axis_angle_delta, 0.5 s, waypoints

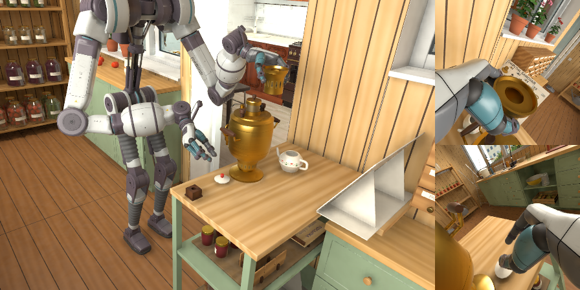R 585 -98 105, 78 27 -57, 33 -94 0, 14, tips 21 34 153, 23 82 155, 9 54 93. L 703 123 410, 67 -48 -57, -58 -81 0, 67, tips 21 -14 153, 33 -100 154, 9 -102 154. Base. Camera 1365 -955 708, -59 68 -43, 74 67 5

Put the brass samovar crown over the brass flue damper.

right position: 0.0 0.0 0.0; gripper: 1.3; thumb: 0.0 -0.1 0.0; index: 0.0 0.0 0.0; middle: 0.0 0.0 0.0
left position: -3.4 -7.8 -1.4; rotation: 0.04 -0.02 -1.00 5.1; gripper: 5.2; thumb: 0.2 -2.5 -0.3; index: -0.1 1.2 -0.1; middle: 0.0 1.3 -0.2
base: 0.0 0.0 0.0
